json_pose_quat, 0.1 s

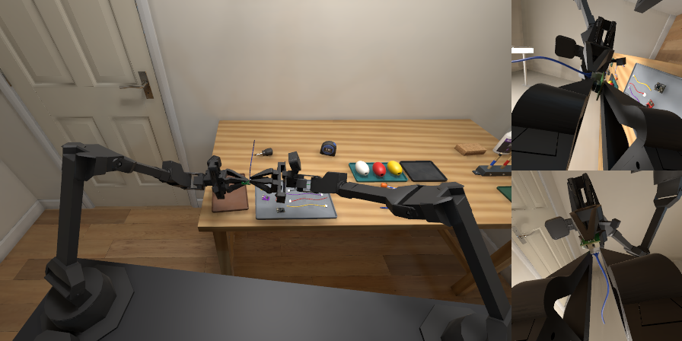R 423 82 187, -4 100 4, -100 -4 -4, 11. L 430 110 172, 4 -100 8, 2 -8 -100, 9. Camera -124 10 714, 74 9 -66, 12 -99 0
{"right": {"position": [0.423, 0.082, 0.187], "rotation": [0.509, -0.509, 0.471, 0.511], "gripper": 0.011}, "left": {"position": [0.430, 0.110, 0.172], "rotation": [0.019, -0.009, 0.677, -0.736], "gripper": 0.009}}

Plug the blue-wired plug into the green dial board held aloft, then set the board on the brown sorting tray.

{"right": {"rotation": [0.508, -0.508, 0.471, 0.512], "gripper": 0.006}, "left": {"position": [0.430, 0.110, 0.173], "rotation": [0.020, -0.007, 0.676, -0.736], "gripper": 0.005}}
